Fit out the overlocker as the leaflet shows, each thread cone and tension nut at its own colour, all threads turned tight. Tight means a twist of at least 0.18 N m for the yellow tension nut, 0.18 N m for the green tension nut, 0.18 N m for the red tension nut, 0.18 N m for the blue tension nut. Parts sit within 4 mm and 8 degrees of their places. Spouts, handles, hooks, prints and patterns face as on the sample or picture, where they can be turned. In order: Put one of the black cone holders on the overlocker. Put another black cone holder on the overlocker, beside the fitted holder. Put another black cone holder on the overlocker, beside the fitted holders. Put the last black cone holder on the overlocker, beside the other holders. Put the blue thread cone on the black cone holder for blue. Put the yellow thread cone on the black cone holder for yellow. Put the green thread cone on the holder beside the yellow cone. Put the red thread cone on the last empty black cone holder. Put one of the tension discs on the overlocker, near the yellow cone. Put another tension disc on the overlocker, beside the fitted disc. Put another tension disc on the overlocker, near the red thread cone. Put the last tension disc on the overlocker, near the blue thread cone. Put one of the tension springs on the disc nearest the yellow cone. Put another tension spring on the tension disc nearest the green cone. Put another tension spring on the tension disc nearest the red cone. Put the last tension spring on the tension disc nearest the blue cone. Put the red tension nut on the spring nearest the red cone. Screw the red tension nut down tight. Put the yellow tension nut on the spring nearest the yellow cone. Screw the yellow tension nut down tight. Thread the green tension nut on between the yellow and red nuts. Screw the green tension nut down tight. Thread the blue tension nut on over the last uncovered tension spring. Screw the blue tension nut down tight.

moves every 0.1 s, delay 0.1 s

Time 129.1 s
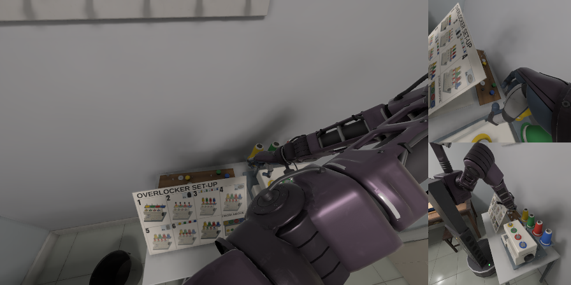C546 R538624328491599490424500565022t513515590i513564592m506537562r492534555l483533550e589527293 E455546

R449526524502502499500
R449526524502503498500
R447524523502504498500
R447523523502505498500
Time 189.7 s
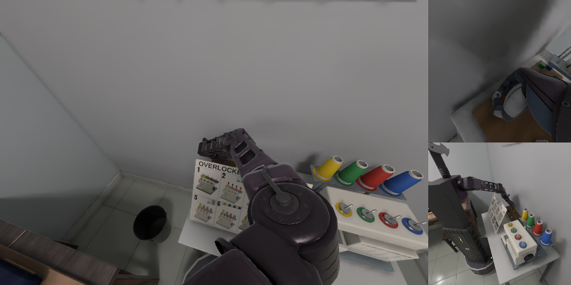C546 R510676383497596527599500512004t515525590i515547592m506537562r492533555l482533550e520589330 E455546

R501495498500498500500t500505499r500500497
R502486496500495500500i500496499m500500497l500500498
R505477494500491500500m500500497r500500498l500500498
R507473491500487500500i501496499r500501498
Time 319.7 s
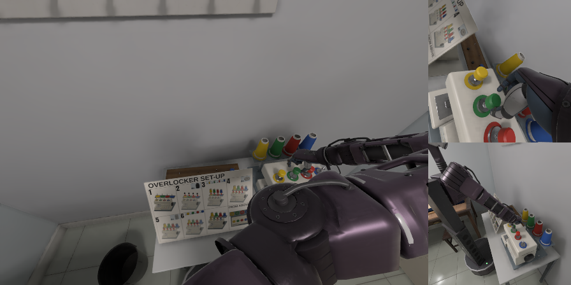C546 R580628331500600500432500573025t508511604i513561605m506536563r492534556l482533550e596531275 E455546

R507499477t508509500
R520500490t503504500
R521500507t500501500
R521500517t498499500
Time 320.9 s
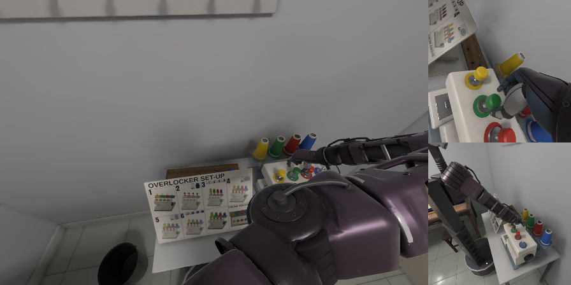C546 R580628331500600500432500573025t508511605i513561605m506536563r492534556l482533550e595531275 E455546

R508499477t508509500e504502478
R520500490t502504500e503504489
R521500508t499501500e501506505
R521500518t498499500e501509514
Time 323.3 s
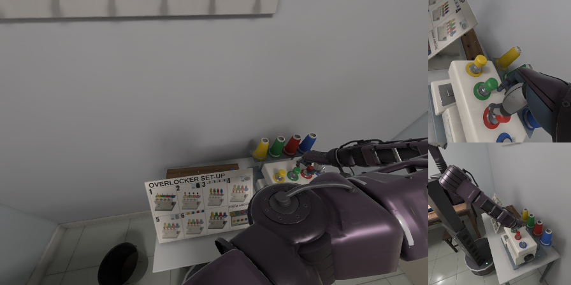C546 R592628331500600500432500573018t513518605i513561605m506536563r492534556l482533550e597534274 E455546

R499501500
hold
hold
hold
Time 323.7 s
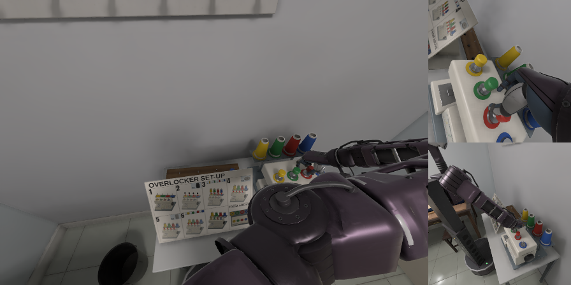C546 R592628331500600500432500573018t513518605i513561605m506536563r492534556l482533550e597534274 E455546

R487498512
R476498520
R472498511
R477499492
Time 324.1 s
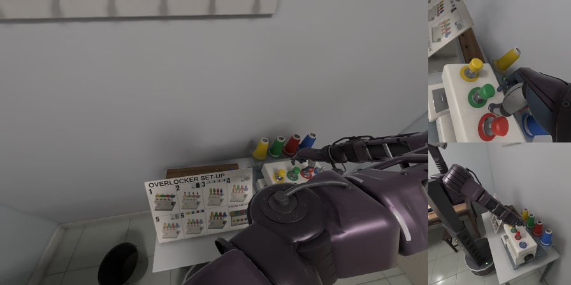C546 R586628336500600500432500573018t513518605i513561605m506536563r492534556l482533550e596533278 E455546

R478499482
R476499480t505501500
R488499477t508505500e502497484
R507499476t508509500e504502478
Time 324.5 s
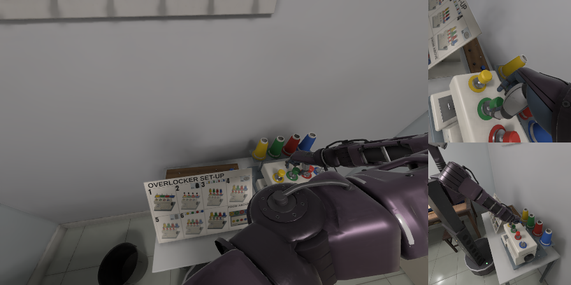C546 R579628329500600500432500573020t512515605i513561605m506536563r492534556l482533550e596531274 E455546

R520500490t502504500e503504489
R521500508t500501500e501506506
R521500518t498499500e500507515
R523500519e501510513
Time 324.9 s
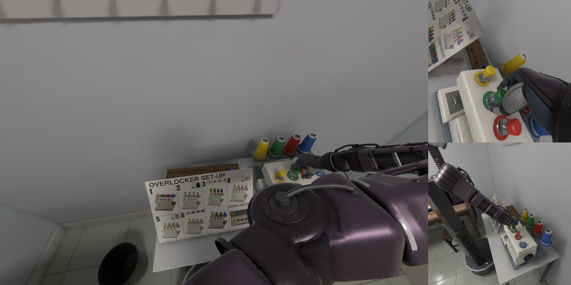C546 R587627329499600500432499573020t514519605i513566606m506536563r492534556l482533550e598533273 E455546

R509500522i499494499e499507516
R488500523i500494499e497503520
R475499510i500499500e497497511
R475499492e499494496
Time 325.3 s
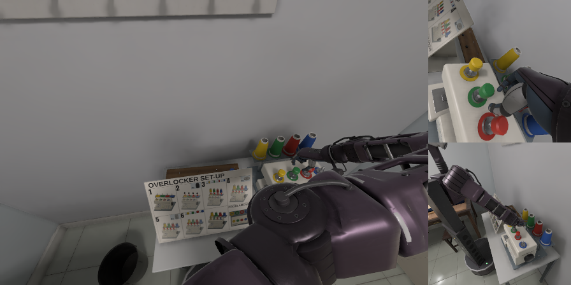C546 R586628336500600500432500573017t513518605i513560605m506536563r492534556l482533550e596534278 E455546

R476499482e500494489
R476499480e501496488
R489499477t508506500
R507499476t508509500
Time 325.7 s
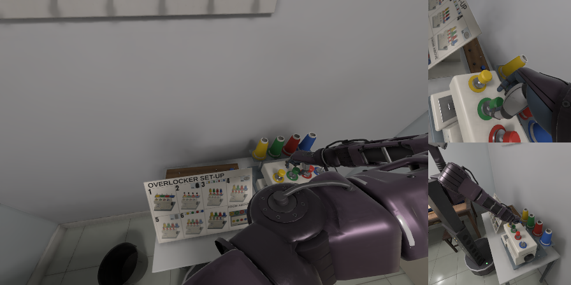C546 R579628329500600500432500573020t511515605i513561606m506536563r492534556l482533550e596532273 E455546

R520500490t503504500
R521500508t500501500
R521501518t498499500
R523500519
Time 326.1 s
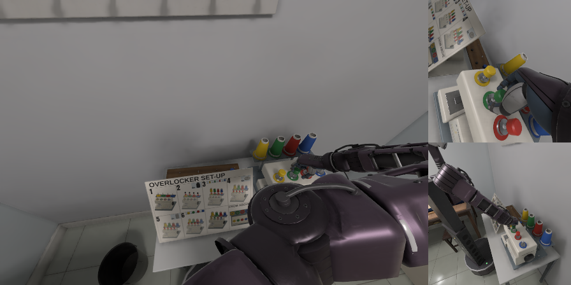C546 R587628329499600500432499573020t514519605i513566606m506536563r492534556l482533550e598533273 E455546

R508501522i499493499
R488500523
R476499510i500499500
R476499492
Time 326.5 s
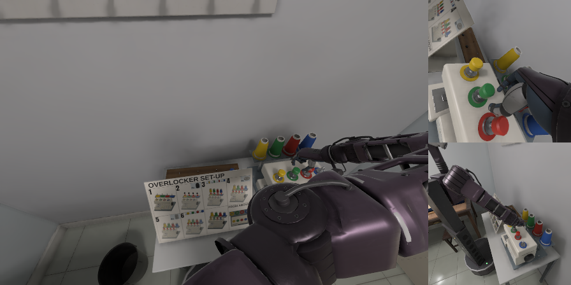C546 R586628336500600500432500573017t513518605i513560605m506536563r492534556l482533550e596534278 E455546

R476499482
R475499480
R489499478t508505500
R508499477t508509500
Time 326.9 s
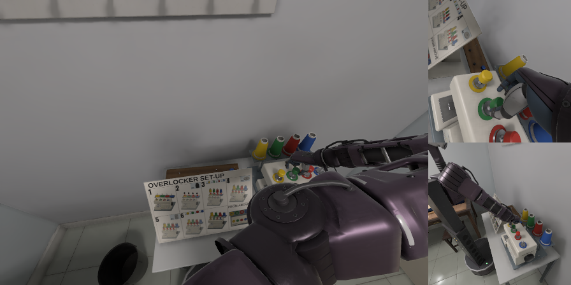C546 R579628329500600500432500573020t511515605i513561606m506536563r492534556l482533550e596531274 E455546

R520500490t503504500
R521500507t500501500
R521500517t498499500e501509512
R523500519e501510512
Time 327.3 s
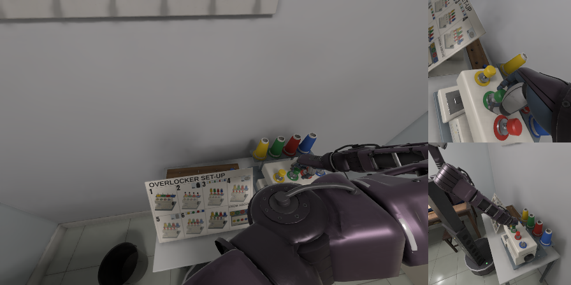C546 R589628330499600500432499573020t513518605i513566606m506536563r492534556l482533550e598533273 E455546

R509501522i499493499e499507516
R488500523e497503521
R475499510i500499500e497497511
R475499492e499494496
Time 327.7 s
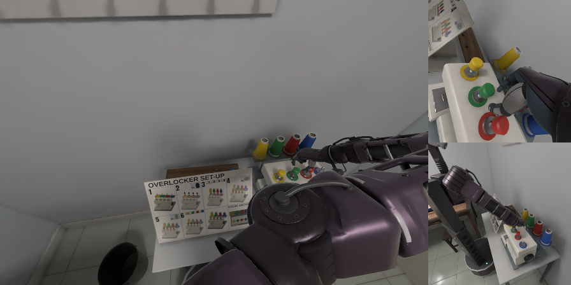C546 R585628335500600500432500573018t511518605i513560605m506536563r492534556l482533550e597534277 E455546

R476499482e500493489
R476499481e501496489
R489499478t508506500
R508500477t507509500
